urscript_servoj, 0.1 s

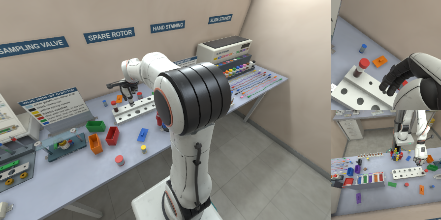R joints 4 5 109 -3 35 -17, 648 -12 181, -2 1 -100, 100 -1 -2, 47, tips 21 32 176, 34 101 178, 9 100 178, -14 57 94, -31 56 83. Torso joints 433. Base. Head -32 45. Camera 11 114 702, 60 -37 -70, -52 -85 0
servoj([0.0777, 0.0815, 1.9017, -0.0589, 0.6166, -0.2916])
rq_move(167)
set_thumb([0.021, 0.032, 0.176])
set_index([0.034, 0.101, 0.178])
set_middle([0.009, 0.100, 0.178])
set_ring([-0.014, 0.057, 0.094])
set_little([-0.031, 0.056, 0.083])
set_torso([0.433])
set_base([0.000, 0.000, 0.0000])
set_head([-0.5511, 0.7811])

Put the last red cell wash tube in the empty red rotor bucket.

servoj([-0.0279, 0.1738, 1.8063, -0.3327, 0.6215, 0.1231])
rq_move(166)
set_middle([0.009, 0.101, 0.178])
set_little([-0.030, 0.056, 0.084])
set_base([0.000, 0.000, -0.0003])
